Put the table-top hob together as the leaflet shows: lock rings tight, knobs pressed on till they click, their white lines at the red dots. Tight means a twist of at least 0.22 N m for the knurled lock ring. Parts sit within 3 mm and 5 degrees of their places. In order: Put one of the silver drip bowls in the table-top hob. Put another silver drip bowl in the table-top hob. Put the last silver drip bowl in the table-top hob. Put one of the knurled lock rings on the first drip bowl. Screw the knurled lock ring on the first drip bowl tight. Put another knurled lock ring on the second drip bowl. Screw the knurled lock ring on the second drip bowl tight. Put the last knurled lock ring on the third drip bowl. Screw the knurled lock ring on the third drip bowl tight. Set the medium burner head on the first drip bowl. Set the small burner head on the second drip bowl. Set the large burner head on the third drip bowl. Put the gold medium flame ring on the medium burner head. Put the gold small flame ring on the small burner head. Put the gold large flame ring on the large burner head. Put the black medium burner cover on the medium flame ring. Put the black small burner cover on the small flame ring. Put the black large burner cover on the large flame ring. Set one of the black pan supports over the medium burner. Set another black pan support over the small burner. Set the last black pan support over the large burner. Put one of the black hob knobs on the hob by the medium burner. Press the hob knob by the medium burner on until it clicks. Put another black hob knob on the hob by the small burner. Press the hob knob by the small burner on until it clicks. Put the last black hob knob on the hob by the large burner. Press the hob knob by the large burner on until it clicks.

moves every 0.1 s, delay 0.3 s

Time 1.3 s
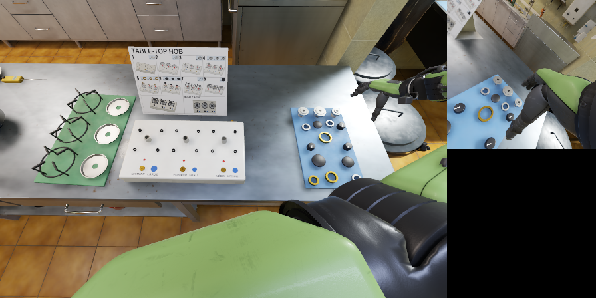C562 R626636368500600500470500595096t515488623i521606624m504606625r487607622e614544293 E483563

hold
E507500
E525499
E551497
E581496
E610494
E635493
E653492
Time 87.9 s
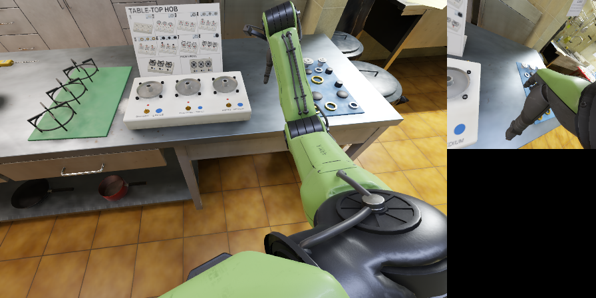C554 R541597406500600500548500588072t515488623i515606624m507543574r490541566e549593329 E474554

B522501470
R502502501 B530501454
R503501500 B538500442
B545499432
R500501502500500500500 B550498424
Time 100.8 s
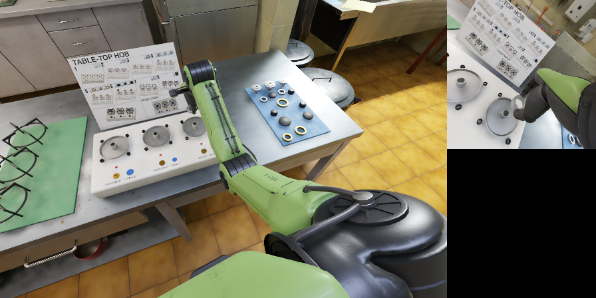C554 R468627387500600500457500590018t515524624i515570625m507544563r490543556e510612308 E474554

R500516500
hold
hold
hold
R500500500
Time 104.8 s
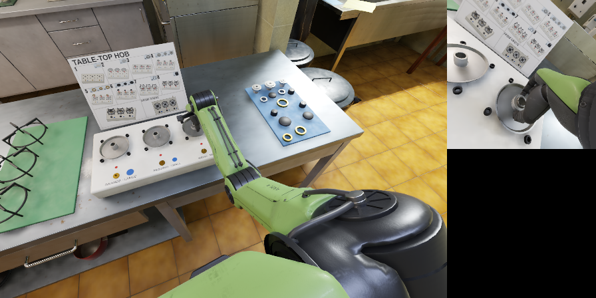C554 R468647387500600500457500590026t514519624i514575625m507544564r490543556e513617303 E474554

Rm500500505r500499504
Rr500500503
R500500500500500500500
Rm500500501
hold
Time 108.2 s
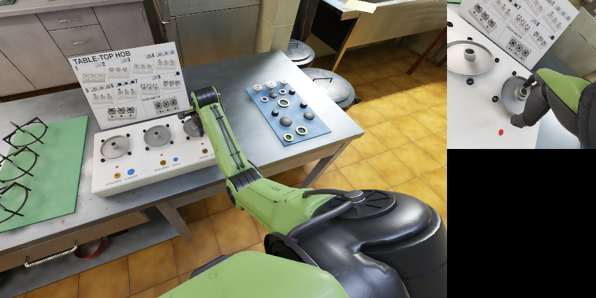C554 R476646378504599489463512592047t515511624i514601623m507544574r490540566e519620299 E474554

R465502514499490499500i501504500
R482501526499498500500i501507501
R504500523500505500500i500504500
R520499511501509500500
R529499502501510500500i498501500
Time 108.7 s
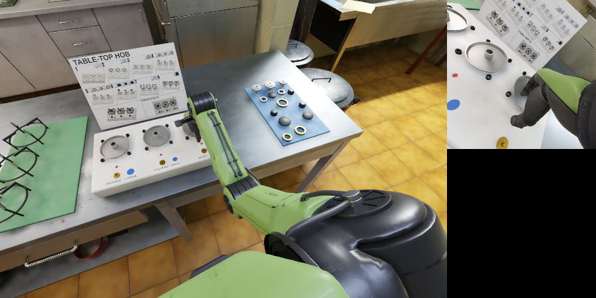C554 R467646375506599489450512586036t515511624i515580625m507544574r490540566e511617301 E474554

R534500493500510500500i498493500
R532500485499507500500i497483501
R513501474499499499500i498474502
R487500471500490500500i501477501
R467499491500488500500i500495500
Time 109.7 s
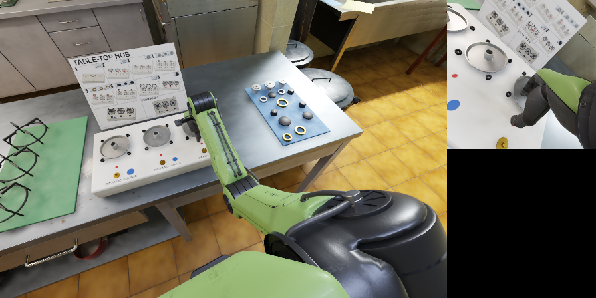C554 R467646375506599489450512586036t515511624i515579625m507544574r490540566e511617301 E474554

R534500492500510500500i498494500
R531501484500507500500i497483501
R512500474499499499500i498475502
R487499471500490500500i501478501
R467499491500487500500i500496500
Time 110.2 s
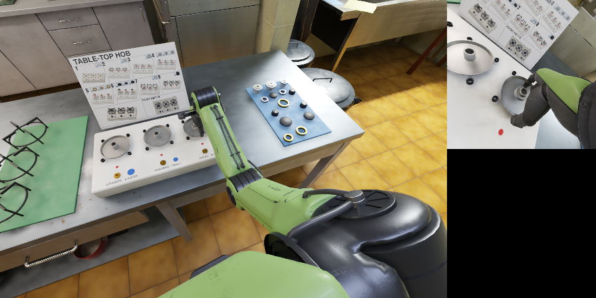C554 R476646378504599489463511592047t515511624i514601623m507544574r490540566e519620299 E474554

R464502514499490499500i501504500
R482501526499498500500
R504500523500505500500i500504500
R520499512501509500500
R528499504501510500500i498502500
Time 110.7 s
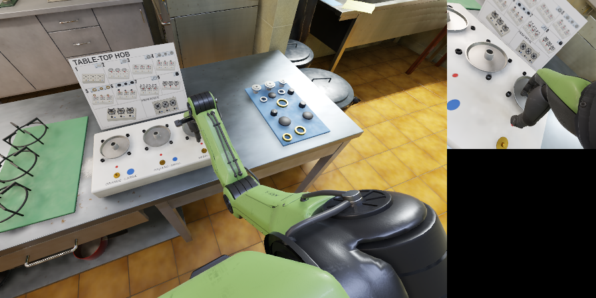C554 R467646375506599489450513586036t515511624i515580625m507544574r490540566e511617301 E474554

R532500502500511500500
R529501503500509500500i496484501
R513500509i498479501
R493499516501500500500
R478502515506495502500i500499500
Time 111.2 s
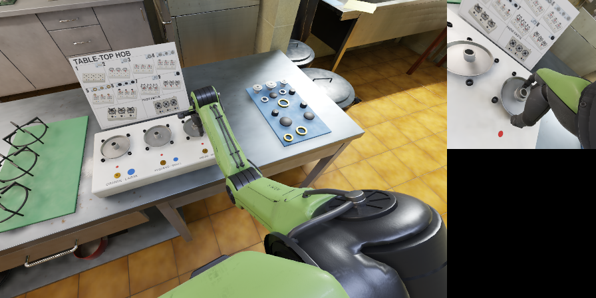C554 R475646380504599489463512592043t515511624i515594624m507544574r490540566e517618302 E474554

R475506507510492504500i501504500
R485504500508494503500
R496500498504498502500
hold
hold
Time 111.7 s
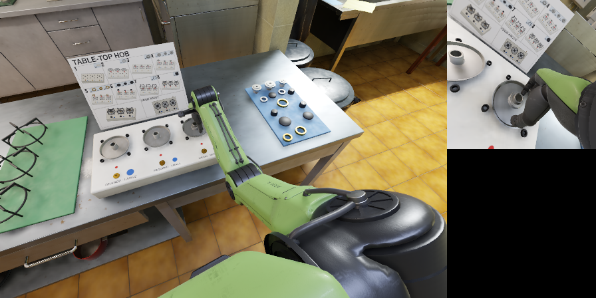C554 R470647386502600496459504591036t515511624i515580625m507544574r490540566e514616304 E474554

hold
hold
hold
hold
hold
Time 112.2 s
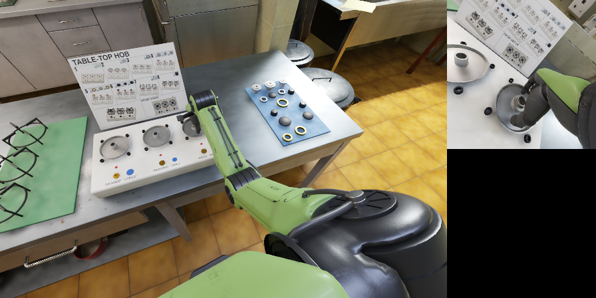C554 R468647386500600500457500590037t515511624i515582625m507544574r490540566e514617303 E474554

R491498490494496497500
R486495482489493494500
R494495485492496496500
R510499493497502498500
R523500497499507499500
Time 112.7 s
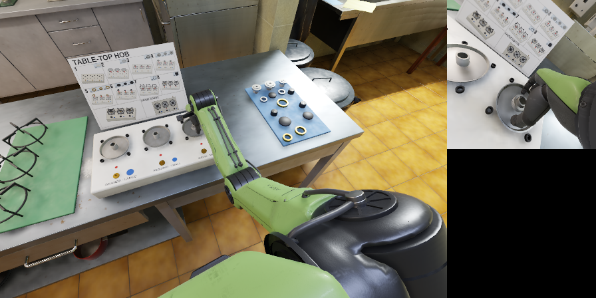C554 R466647383503600494454506588037t515511624i515582625m507544574r490540566e510615304 E474554

R528500499500509500500
R529501500500510500500
R525501501499508500500i498482501
R509500508i499481501
R491500517501499500500i500491500
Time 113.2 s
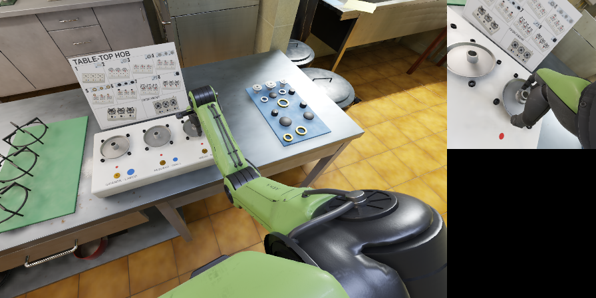C554 R473646380504599490460511591045t515511624i517597624m507544574r490540566e517618302 E474554

R477502516506494502500i500501500
R475505507510492504500i500504500
R485504500509495504500i500504500
R495500498504498502500
hold
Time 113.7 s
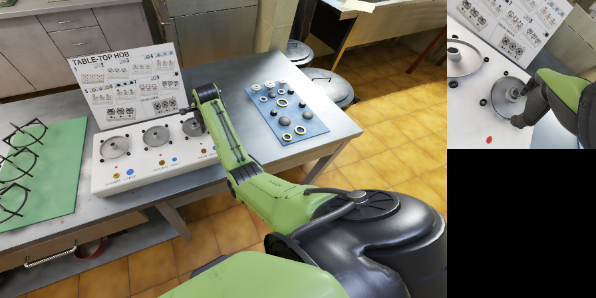C554 R471647386503600494460506591036t515511624i515579625m507544574r490540566e514616304 E474554

hold
hold
hold
hold
hold
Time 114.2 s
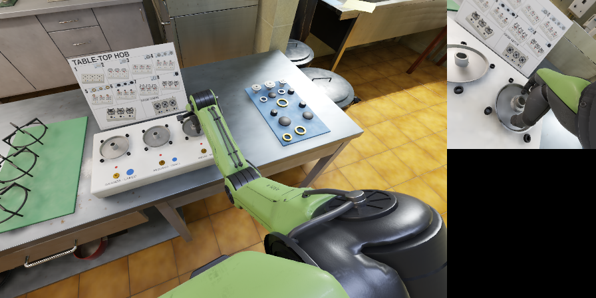C554 R468647386500600500457500590037t515511624i515582625m507544574r490540566e513617303 E474554

hold
R500501500
R500501500
hold
hold
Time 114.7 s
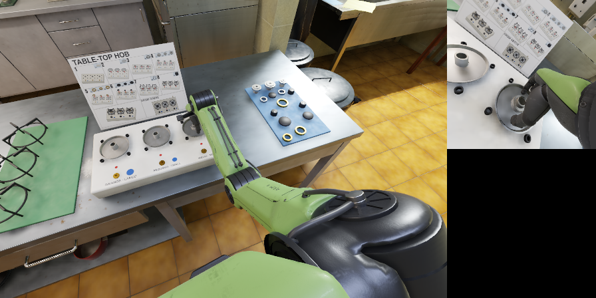C554 R468647386500600500457500590037t515511624i515582625m507544574r490540566e513617303 E474554

R492497491494496497500
R486495482489493495500
R495496485492496496500
R510499492497502498500
R522499497499507500500
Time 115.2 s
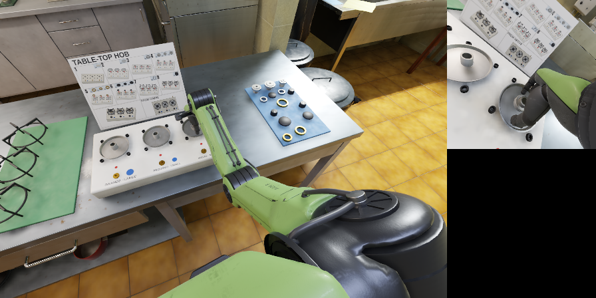C554 R465646382504600492453509588037t515511624i515582625m507544574r490540566e510615304 E474554

R528500499500509500500
R530501500500510499500
R526501501499508499500i498483501
R509500508i500481501
R490500518501500500500i500492500
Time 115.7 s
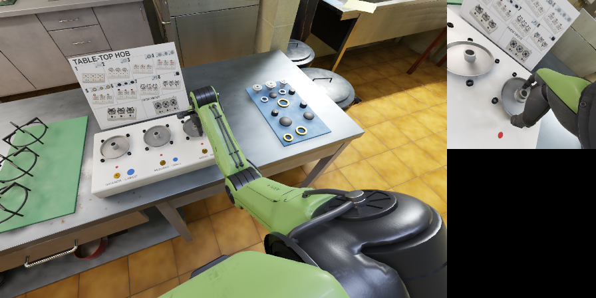C554 R475646380504599489462511592044t515511624i515595624m507544574r490540566e516618302 E474554

R477503516506495503500i500501500
R475505507511492504500i500504500
R485503500509494503500i500504500
hold
R499500499
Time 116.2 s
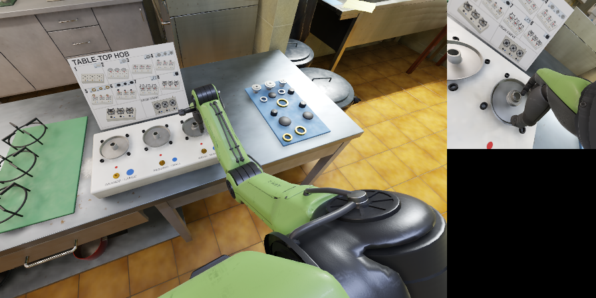C554 R470647386502600496459504591036t515511624i515580625m507544574r490540566e514616304 E474554

hold
R499501500500500500500
hold
hold
hold
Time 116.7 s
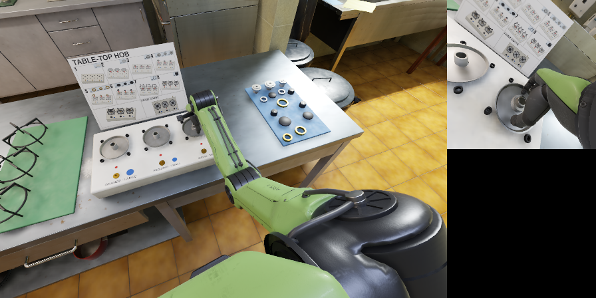C554 R468647386500600500457500590037t515511624i515582625m507544574r490540566e514617303 E474554

hold
Rt500505500i500496500
Rt500506500i500495500
Ri500495500
Rt500504500i500495500
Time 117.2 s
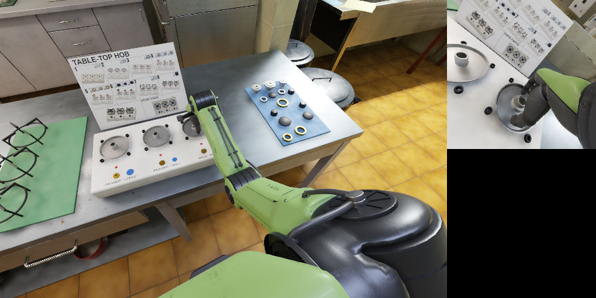C554 R468647386500600500457500590036t515512624i515581625m507544574r490540566e513617303 E474554

Rt500503500i500496500
Rt500503500i500496500
Rt500503500i500496500
Rt500504500i500496500
Rt500504500i500501500
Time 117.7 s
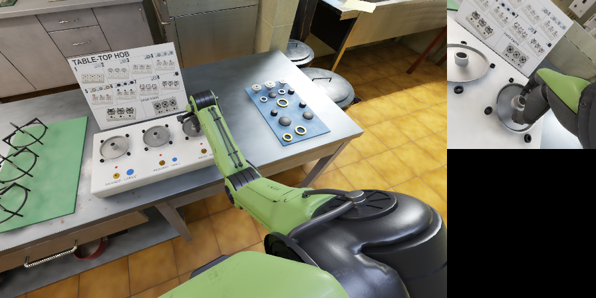C554 R468647386500600500457500590025t515518624i515574625m507544574r490540566e513617303 E474554

Rt500504500
Rt500504500
Rt500502500i501497500
Rt500507499i501490499m500500498r500500498
Rt500510498i501487498m500500497r500500497
Rt501511498i501489498m500500497
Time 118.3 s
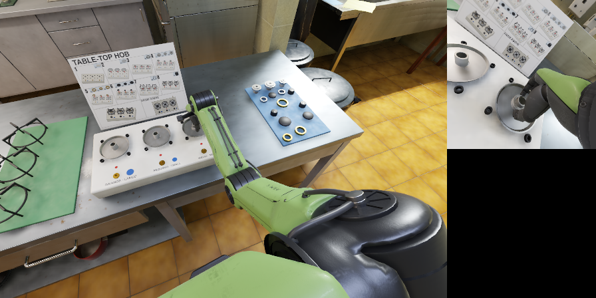C554 R468647386500600500457500590020t515523624i515573625m507544574r490540566e513617303 E474554

Rt501513497i501488498m500500497r500500497
Rt501514497m500500497r500500497
Ri501487497m500500497
Ri502486497m500500497r500501497
Rt502514497m500500497
Rm500500497r500501497
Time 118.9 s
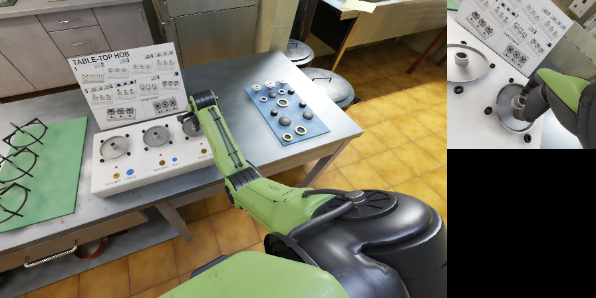C554 R468647386500600500457500590019t515524624i515572625m507544569r490540561e513617303 E474554

Rm500500497
Rt501515496i501485496m500501498r500501498
Rm500501498
Rt502516496r500501499
hold
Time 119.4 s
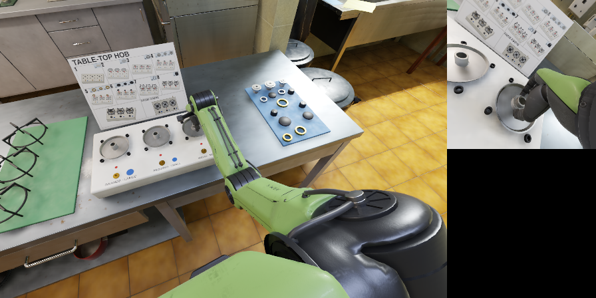C554 R468647386500600500457500590018t515524624i515571625m507544564r490541557e513617303 E474554

Ri502484496
Rr500501500
Rt502517496
Ri503483496
hold
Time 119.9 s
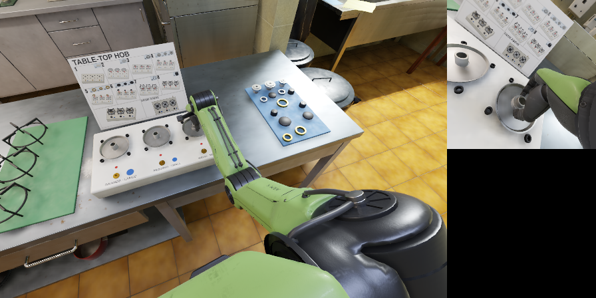C554 R468647386500600500457500590019t515524624i514571625m507545563r490543556e513617303 E474554

hold
Rt501509498i501491498m500500501r500500501
Rt500496500i500504500m500500502r500499502
Rt498495500i502505500m500500503
Rt491497500i508503500r500499502
Rt484503500i515497500m500500502r500500502
Rt482508500i517492500m500500502r500500502
Rt488510500i512491500r500500502
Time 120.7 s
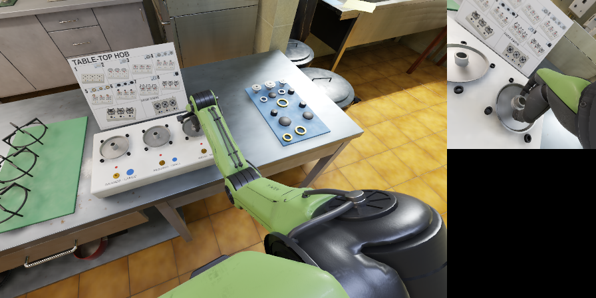C554 R468647386500600500457500590025t513520624i518576625m507545565r490542558e513617303 E474554

Rt499512500i502489499m500500502
Rt509516499i493485497
Rt513517498i490483495r500500501
Rt515511500i491486496
Rt515511499i492487495
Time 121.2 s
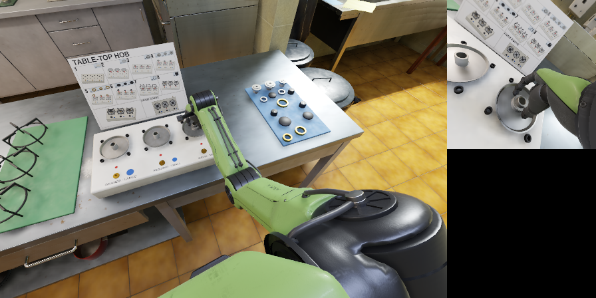C554 R468647386500600500457500590007t497532625i533564625m507545568r490542561e513617303 E474554

Rt515511498i491487495
R500500500t516513497i491487495m500500501
Rt516514496i491486495
Rt516516495i492485494
Rt515517494i492484494
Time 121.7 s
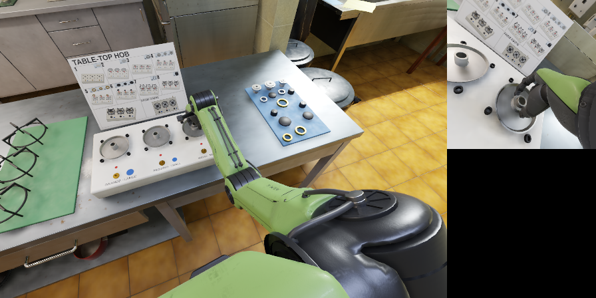C554 R468647386500600500457500590013t502528625i528567625m507545569r490542561e513617303 E474554

Rt514519494
Rt512520494i496482495
Rt505499500i497501500
Rt502496500i498504500
Ri500505500
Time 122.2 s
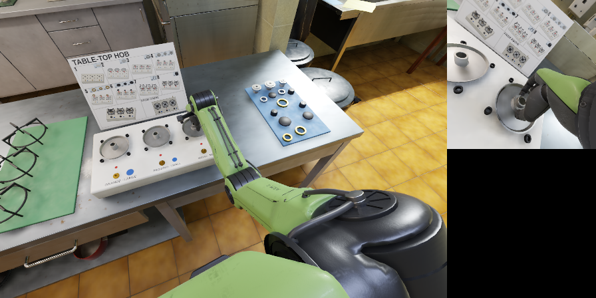C554 R468647386500600500457500590019t513524625i516571625m507545569r490542561e513617303 E474554

Rt495498500i505503500
Rt487502500i513499500r500500501
Rt482506500i517493500
Rt484509499i515491500
Rt494511499i506490499
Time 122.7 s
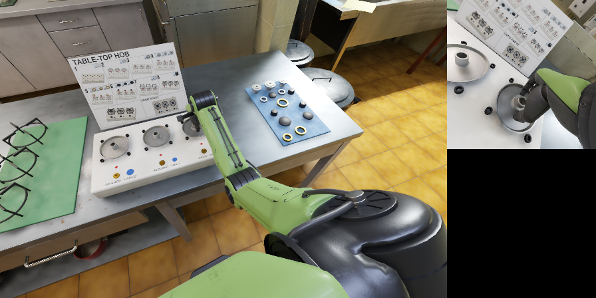C554 R468647386500600500457500590025t509521625i521575625m507545569r490542562e513617303 E474554

R501500500t506515500i497487498
Rt513517499i491483496
Rt516511500
R500500500i491487496
Rt515510498i491487495
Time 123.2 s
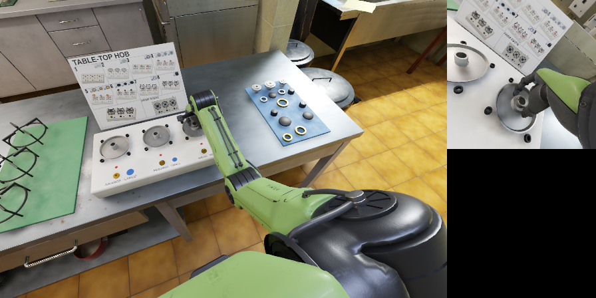C554 R468647386500600500457500590006t498533625i533564625m507545569r490542562e514617303 E474554

Rt515512497i491487494
Rt515514496i491486494
Rt516515495i491486494
Rt515516495i491485495
Rt514518494i493483495
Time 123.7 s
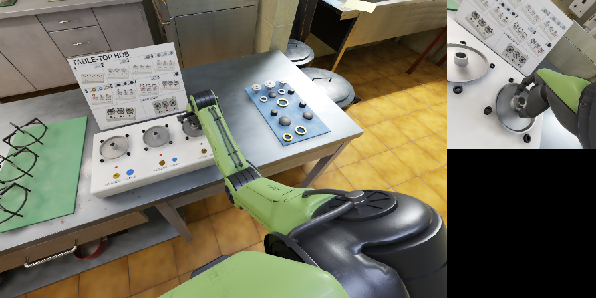C554 R468647386500600500457500590013t503528625i527567625m507545569r490542562e513617303 E474554

Rt512519494
Rt505500500i496501500
R500499500t504497500i497503500
Rt503495500i498505500
Rt499497500i503503500
